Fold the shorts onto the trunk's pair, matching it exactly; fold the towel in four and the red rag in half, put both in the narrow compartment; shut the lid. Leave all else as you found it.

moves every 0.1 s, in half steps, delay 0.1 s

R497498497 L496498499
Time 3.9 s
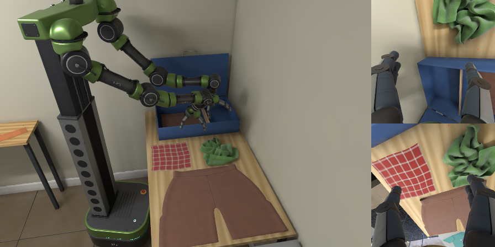C536 R508745577500600500600500490126t500425646i512574647m488574647e448665542 L552738608548588495413548508126t500575645i512426647m488426647e455676618

R495500497
R496504493501500498500 L494498498
R493514486 L490498497
R492524477503500497500 L485498496501498498500
R490536466503500495500 L481498495
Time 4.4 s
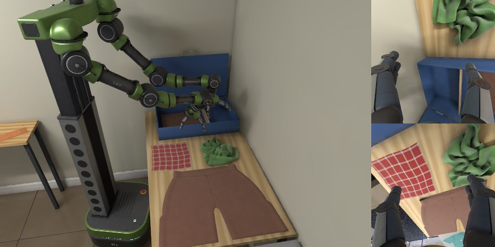C536 R508746576500600500600500490126t500425646i512574647m488574647e448666542 L552738609548588495413548508126t500575645i512426647m488426647e454676618

R486546457504500493500 L475498493501496498500
R483556448504500491500 L471498492
R478564441505500489500 L467498491501496498500
R472572433506498487500 L463498490501494498500
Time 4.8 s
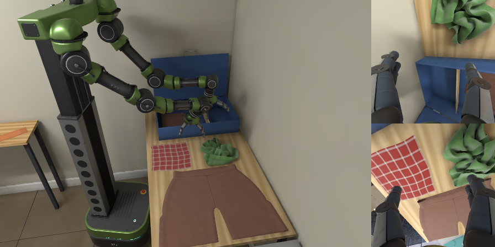C536 R506754570504600502599496490126t500425646i512574647m488574647e444672538 L548739608548587496413549507126t500575645i512426647m488426647e451679617

R466576427506498487500 L459498491501494498500
R459578421504498486500 L455500490501494498500
R452578417504498485500 L453500490501494498500
R442578412504498485500 L451500489501494496500
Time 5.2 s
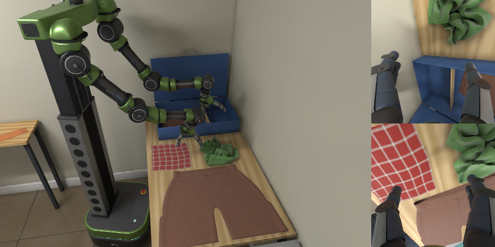C536 R502766558511599505599490491126t500425646i512574647m488574647e435681531 L543738607550587498413550504126t500575645i512426647m488426647e445684617

R433576410505496483500 L449500489499494496500
R425572410503496482500 L445500488499492496500
R414566409503496482500 L445500490499492496500
R408558411501494482500 L443500489501492498500
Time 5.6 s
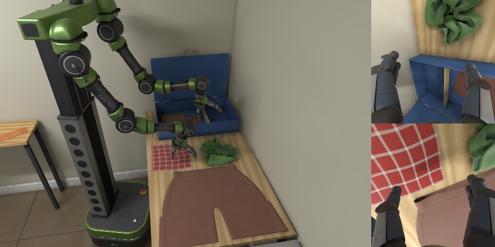C536 R492778544520598508598481493126t500425646i512574647m488574647e420692523 L535739605551586500414551501126t500575645i512426647m488426647e437689617

R400550416501494482500 L443500489501492498500
R393542420499494481500 L443500487501492498500
R388532423498494483500 L443500489501492496500
R385522428498492483500 L443502489501492496500
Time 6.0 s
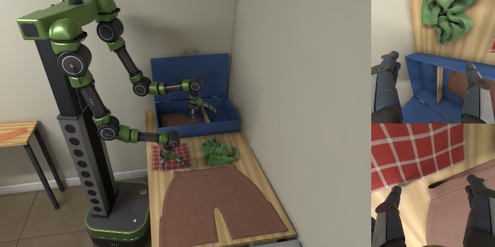C536 R477786531529595509596471496126t500425646i512574647m488574647e399699516 L526739603552585502415552497126t500575645i512426647m488426647e428693617

R383512434498492483500 L443502489501492496500
R381506442496492484500 L443502489499492496500
R377504447496492484500 L445500488
R380500454494490484500t500495498 L447500488499494498500
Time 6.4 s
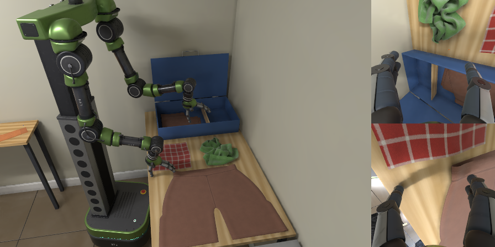C536 R459786521536593510593464500126t500430647i512574647m488574647e377700514 L517739602554584505416554493126t500575645i512426647m488426647e419696618

R383492459494490482500t500493497 L450500487501494498500
R395474466494490482500t500498499 L451500489501492498500
R399466473495492486500 L453500492501492496500
R408464480495492488500 L456500493
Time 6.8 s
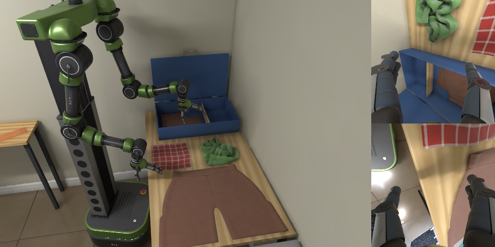C536 R441785514543590510590457506126t500424645i512574647m488574647e355697515 L510739600555583507417555491126t500575645i512426647m488426647e412698618

R415462484494492490500 L460500494501494498500
R425462486494492492500 L464500495
R434464491496494493500 L467500493501496498500
R444468492495494495500 L470500494
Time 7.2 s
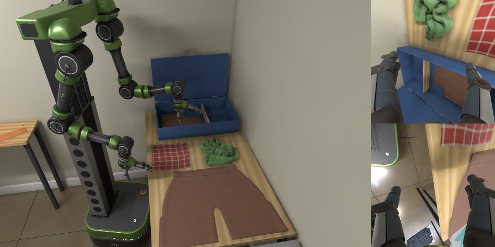C536 R427778512547588509587452511126t500424645i512574647m488574647e337689520 L503740599556582509418557488126t500575645i512426647m488426647e405699620

R453472496497496495500 L476500496499496498500
R464476497497496497500 L482500497
R476482498 L486500498
R484488498
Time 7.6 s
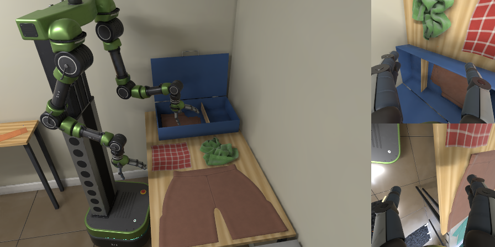C536 R421774511549587509586450514126t500424645i512574647m488574647e331686522 L500740598556582510419557486126t500575645i512426647m488426647e402700620

R492494500499500498500
R496498501 L498500499
hold
R498500499500500500500
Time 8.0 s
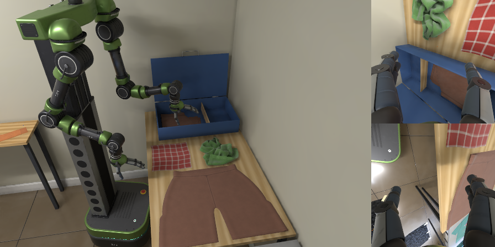C536 R420773511550586508585450514126t500424645i512574647m488574647e329684523 L499740598557582509419557486126t500575645i512426647m488426647e401700620

hold
hold
hold
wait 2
L498498499
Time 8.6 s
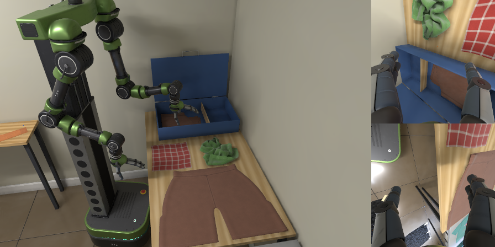C536 R420773511549587508585450514126t500424645i512574647m488574647e329684523 L499740598556582509419557486126t500575645i512426647m488426647e401700620

hold
hold
L498498501
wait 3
B500499500
B502494502
B505486506
R501500498 B509475511
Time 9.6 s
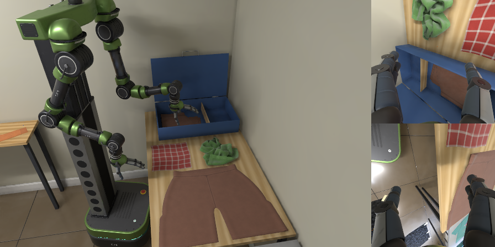C536 R420773511549587508585450515126t500424645i512574647m488574647e329684523 L499740598557582509419557486126t500575645i512426647m488426647e401700620

B512465514
B515455518
B517448521
B520442524
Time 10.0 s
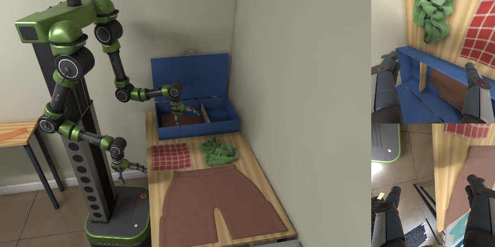C536 R426773500549587510585450518126t500424645i512574647m488574647e334684508 L501740590556582511420557483126t500575645i512426647m488426647e403700608

B522438525
B523434527
R500500500 B524432528
B524432528
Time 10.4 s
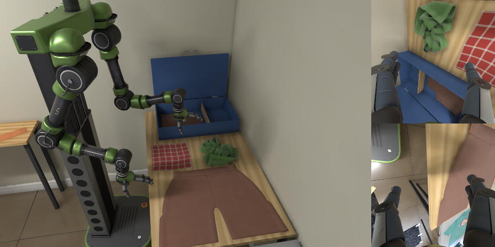C536 R437773478548586514583450524126t500424645i512574647m488574647e345684480 L506739573555582516421557477126t500575645i512426647m488426647e406700585

B524434528
B522436527
B521440525
B518447522
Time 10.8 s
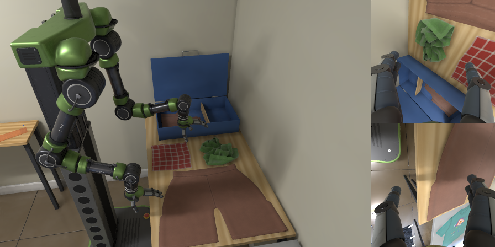C536 R452773455547587518581450530126t500424645i512574647m488574647e360684450 L513740556554582520423557471126t500575645i512426647m488426647e412700560

B516454519
L497500505500500500500 B513462515
B510471511
B506482507
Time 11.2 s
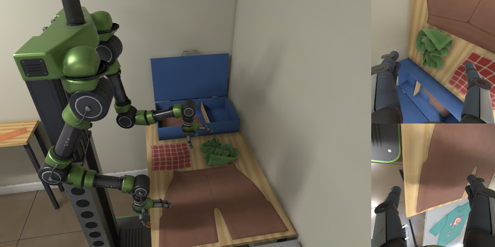C536 R464774440546587520579450535126t500424645i512574647m488574647e372684430 L519740543552582523425557467126t500575645i512426647m488426647e418700542

B503492504
hold
hold
hold
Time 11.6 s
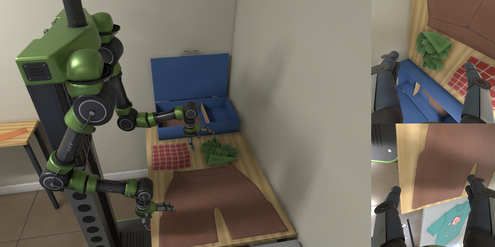C536 R466773436545587521579450536126t500424645i512574647m488574647e375684425 L520740541552582524425557466126t500575645i512426647m488426647e420700538

hold
hold
Rt500503501i500498500m500498500 L499502496t500497500i500503500m500503500
R501500498499500502500t500506502i500497501m500497501 L495506497t500495502i500504502m500504502
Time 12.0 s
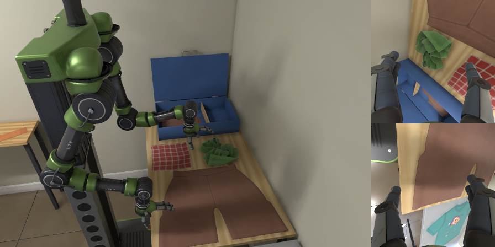C536 R466773437546587521579450536126t500424645i512574647m488574647e375684425 L520740542552582524425557466126t500575645i512426647m488426647e420700538

R502500499499502504500t500504500i500497500m500497500 L488512497499502502500t500497500i500503500m500503500
R504502499497504505500t500505501i500496501m500496501 L483518495499504502500t500495501i500504501m500504501
R505504497496504507500t500513504i500489503m500489503 L477526492499506504500t500487504i500510503m500510503
R507504496496506509500t500503499i500497499m500497499 L474532487499506504500t500497499i500503499m500503499
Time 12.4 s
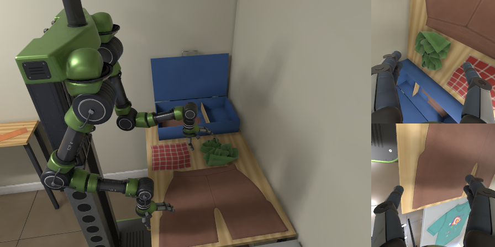C536 R467774436544587520580451535123t500430646i512570647m488570647e376685425 L519741541552582523425557467122t500570646i512431648m488431648e419700538

R510506494495506511500t500500498 L471536484497506505500
R512506493494506513500t500497497i500501498m500501498 L467540483497506505500t500503497i500499498m500499498
R512508493494508515500t500502499i500497499m500497499 L465544485496508507500t500498499i500502499m500502499
R513508491494508515500t500504500i500496500m500496500 L463546484498508508500t500496500i500504500m500504500
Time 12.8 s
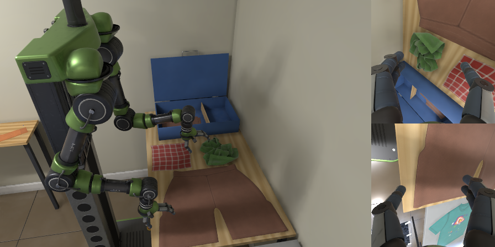C536 R468775436540590516583457534114t500434646i512565647m488565647e380687425 L515747538550584521422554468114t500566646i512435647m488435647e415700538

R511508490493508517500t500505500i500496500m500496500 L463548484498508508500t500496500i500504500m500504500
R511508490494508515500t500505500i500495500m500495500 L461548482498508508500t500496500i500504500m500504500
R511508489493508517500t500504500 L461548482496508507500t500496500i500504500m500504500
R511510489494508515500t500504500i500495500m500495500 L461544482496508507500t500496500i500504500m500504500
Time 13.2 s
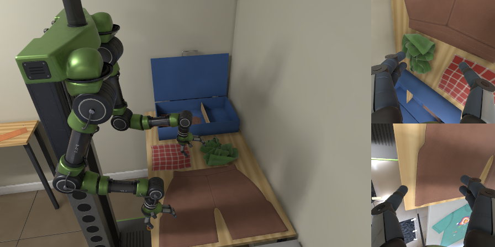C536 R470776434533594512588465532104t500440646i512560647m488560647e386690425 L509754536548586518419551471105t500561646i512439647m488439647e411700538

R511508489496508515500t500504500i500495500m500495500 L463542484496508507500t500496500i500504500m500504500
R507508487496508515500t500505500i500495500m500495500 L467540485497508510500t500496500i500504500m500504500
R507508487496508514500t500505500i500495500m500495500 L469538486497508510500t500496500i500504500m500504500
R506508485497508512500t500505500i500495500m500495500 L469536486497506512500t500496500i500504500m500504500
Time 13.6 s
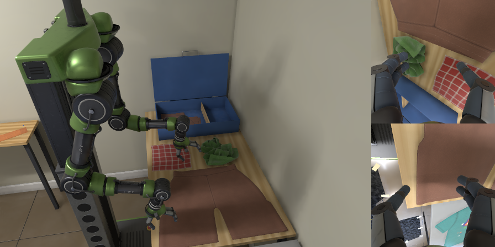C536 R472778432525596508592474529093t500444646i512554647m488554647e392693427 L504761533545588514416547474095t500556646i512444647m488444647e408700538

R504508485497506510500t500505500i500495500m500495500 L467536485496506514500t500496500i500504500m500504500
R503508482497506510500t500507500i500495500m500495500 L467534485496506515500t500496500i500504500m500504500
R500508477497506510500t500516499i500488500m500488500 L465536485495506517500t500496500i500504500m500504500
R501510473497506510500t500505500i500495500m500495500 L465536485495506517500t500496500i500505500m500505500
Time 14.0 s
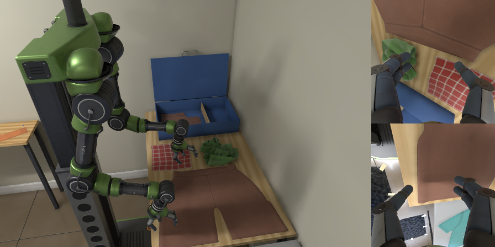C536 R472779430519598506595480525081t500451646i512549647m488549647e396695428 L499767531539591511412540476086t500552646i512449647m488449647e407700539

R498510468497506510500t500503500i500496500m500496500 L465538485495506519500t500496500i500505500m500505500
R498510467497506510500 L465536485495506519500t500496500i500505500m500505500
R497510464497506510500i500498500m500498500 L465536485494506521500t500495500i500505500m500505500
R497510464497506510500t500503500i500496500m500496500 L467534485494506521500t500496500i500505500m500505500
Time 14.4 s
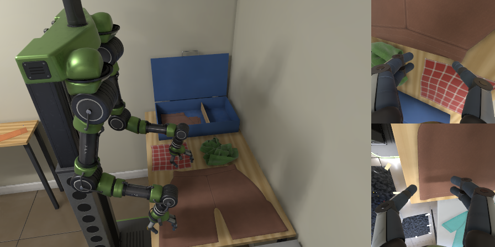C536 R472781425514599504596485522067t500458645i512542647m488542647e400696431 L493773528530595508407531478076t500547646i512454647m488454647e409700538

R497510464498506508500t500505500 L469534486494506521500t500495500i500505500m500505500
R495510464496506507500t500503500i500497500m500497500 L469532486494506521500t500495500i500505500m500505500
R495510465496506507500t500504500i500496500m500496500 L470528488497506520500t500495500i500505500m500505500
R496508468t500511498i500491499m500491499 L474524489497506518500t500495500i500505500m500505500
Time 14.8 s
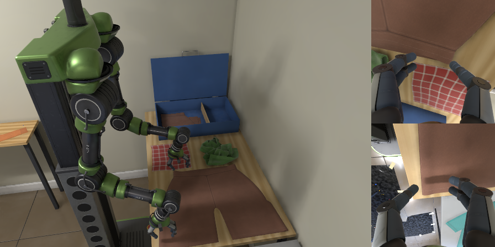C536 R472782419510600502598490519060t500462646i512539647m488539647e403697433 L488779526519598504404519481064t500541646i512460647m488460647e411700538

R497506472498504506500t500501500i500499500m500499500 L478520490498504516500t500495500i500505500m500505500
R498506477t500508499i500494499m500494499 L482518491496502514500t500495500i500505500m500505500
R497504481499502504500t500500501i500497501m500497501 L485514494497502510500t500495500i500505500m500505500
R497504487t500505500i500496500m500496500 L489510495t500493499i500505499m500505499
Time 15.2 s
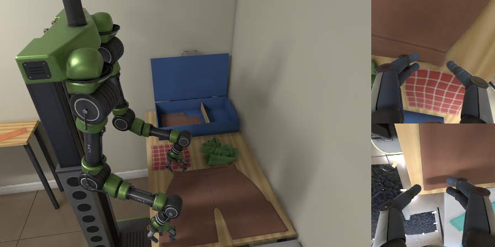C536 R472784415506600501598493517049t500468645i512534646m488534646e406698434 L484783524509600502402510483053t500535646i512465647m488465647e414700538

Rt500498500i500499500m500499500 Lt500487497i500510498m500510498
Lt500497500i500502500m500502500
Rt500498500 Lt500503501i500499501m500499501
R498498499 Lt500506501
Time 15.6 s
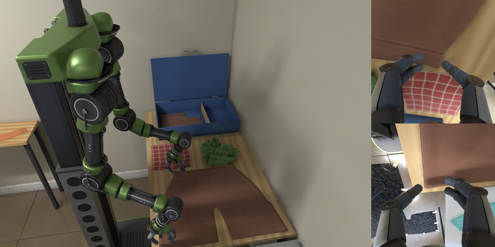C536 R471784413505600501598495517045t500469645i512530646m488530646e407698434 L483784523507600501402507484037t500527645i512472646m488472646e415700537

Li500498500m500498500
hold
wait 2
R496498501
hold
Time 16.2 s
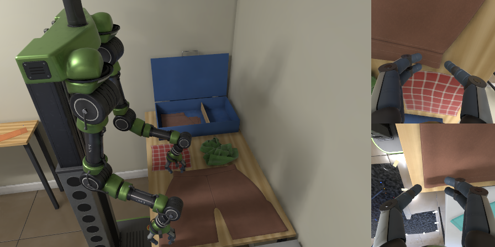C536 R471784413505600501598495517045t500468645i512530646m488530646e407698434 L483784523507600501402507484044t500531645i512470646m488470646e415700537

hold
hold
R498502499 L498502501
R498506499 L498506501
R498512499 L498512501
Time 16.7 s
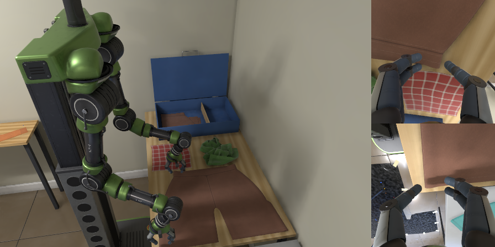C536 R471784413505600501598495517045t500468645i512530646m488530646e407698434 L483784523507600501402507484044t500531645i512470646m488470646e415700537

R498516501 L498516501
R498522501 L499520502
R498524501 L498524501
R498526501 L498526501
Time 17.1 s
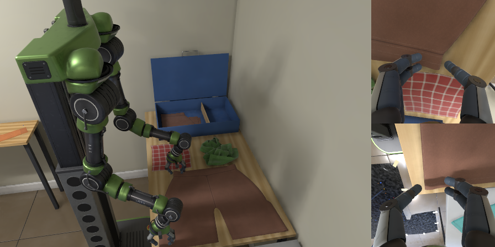C536 R471787413505600501598495517045t500468645i512530646m488530646e408698434 L483787524507600501402507484044t500531645i512470646m488470646e416700537

R498526501 L498526501
R498526501 L497524503
R498524501 L497522503
R498518499 L498518501
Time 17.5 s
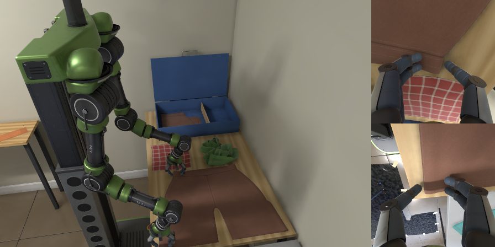C536 R471791413505600501598495517045t500468645i512530646m488530646e409698434 L483791524507600501402507484044t500531645i512470646m488470646e417700537

R498512499 L498514501
R498510499 L498512501500500500500
Rt500499501 Lt500501501
hold
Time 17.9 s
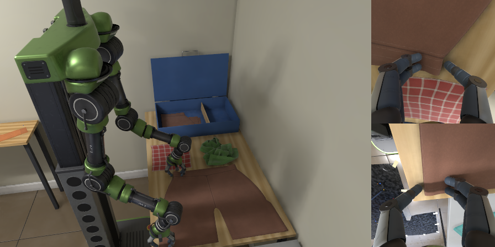C536 R471792413505600501598495517044t500469644i512531646m488531646e410698434 L482792524506600501402507484044t500531644i512469646m488469646e419700537

Rt500498502
Rm500499501 Lt500502502
Ri500499501
Rt500500501i500499500m500499500 Lt500500501i500501500m500501500
R500508500t500505499i500495499m500496499 L500510500t500495499i500505499m500505499
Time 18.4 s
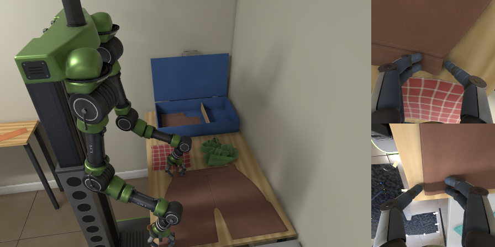C536 R471792413504600501598496517044t500470645i512531647m488531647e410699434 L482792524506600501402506484044t500531645i512469646m488469646e419700537

R502508501t500510498i500492498m500492498 L500508500t500489497i500509498m500509498
R504506501t500516496i500487497m500487497 L502506501t500482495i500514497m500514497
R506504502t500517495i500488497m500486497 L504504501t500482495i500514497m500514497
R504502501t500514496i500488498m500487498 L501502502t500482494i500516496m500516496
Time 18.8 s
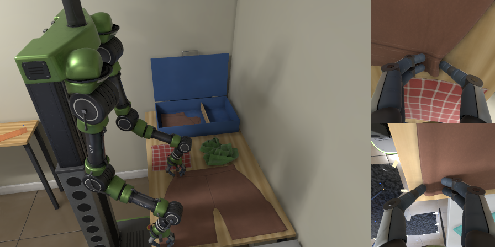C536 R471793413505600501598495517024t500481642i512522644m488523645e410699433 L483793524506600501402507484022t500518641i512479644m488479644e419700537

Rt500506499i500493499m500491499 L499500502t500489497i500512497m500512497
R500500500500502500500t500501502i500497501m500496500 L499500502t500497501i500505500m500506500
R502500501t500498503 L501500502t500502503m500502501
R504500501t500497503i500501502m500500502 Lt500507504i500496502m500497502
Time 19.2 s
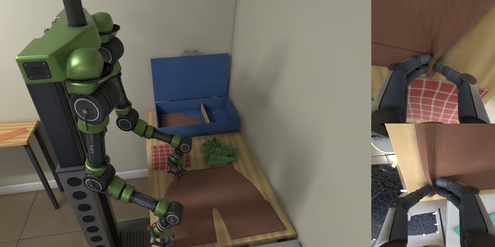C536 R472793414505600501598495517009t500489641i512514644m488515644e410699433 L484793524507600501402507484002t500508640i512489643m488488643e419700537

R506502502t500497502 L504502501t500510505i500493503m500494503
R506502502i500502501m500501501 L506502502t500511504i500492503m500493503
R506502502t500500501i500501501m500501501 L508502502t500506503i500495503m500496503
R506502502t500500501 L506504502m500497502
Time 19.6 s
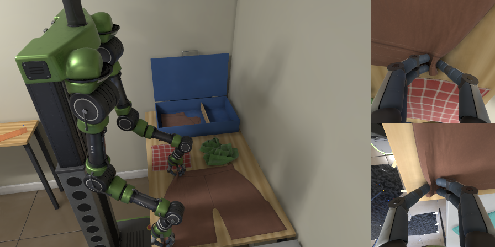C536 R473793414505600501599495516011t500486644i512514645m488514645e411699433 L484792524507600501402507484015t500516644i512484645m488484645e420700537

R508502502t500503499i500499500m500499500 L506504502t500500501i500499501m500500501
Rt500508497i500495499m500495499 L508506502t500492497i500505498m500506498
R508502500t500513495i500491497m500491497 Lt500484493i500511496m500512496
R506502502t500512495i500491497m500491497 L508504502t500480490i500515494m500515494
